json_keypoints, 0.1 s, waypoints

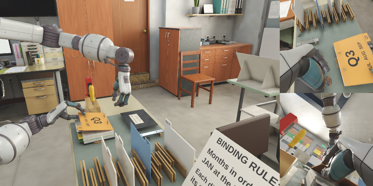R 450 410 873, 85 30 -43, 40 15 90, 2, tips 22 45 153, 35 66 155, 8 67 153. L 637 441 931, -43 29 -86, -47 73 49, 18, tips 21 -39 153, 30 -77 154, 6 -77 155. Base. Camera 751 -589 1351, 2 94 -34, 100 -2 -2
{"right": {"points": [347.6, 373.9, 925.3, 445.3, 408.2, 863.8, 454.1, 411.5, 883.2], "thumb": [21.6, 44.6, 152.9], "index": [34.5, 66.5, 154.6], "middle": [7.9, 66.7, 153.4]}, "left": {"points": [688.6, 405.5, 1033.8, 628.4, 454.5, 940.4, 646.2, 427.0, 922.1], "thumb": [21.0, -39.1, 153.4], "index": [29.7, -77.1, 154.1], "middle": [6.0, -76.9, 154.8]}, "base": [0.0, 0.0, 0.000]}

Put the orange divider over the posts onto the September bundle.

{"right": {"points": [348.6, 373.9, 927.8, 442.4, 407.5, 858.8, 456.8, 412.9, 889.5], "thumb": [21.6, 39.0, 152.9], "index": [35.0, 77.1, 155.1], "middle": [7.9, 73.8, 153.9]}, "left": {"points": [688.4, 405.5, 1034.4, 628.2, 454.1, 940.8, 646.1, 426.7, 922.5], "thumb": [21.4, -38.5, 152.9], "index": [29.6, -77.3, 154.1], "middle": [6.0, -77.6, 154.3]}, "base": [-0.9, 0.3, 0.000]}
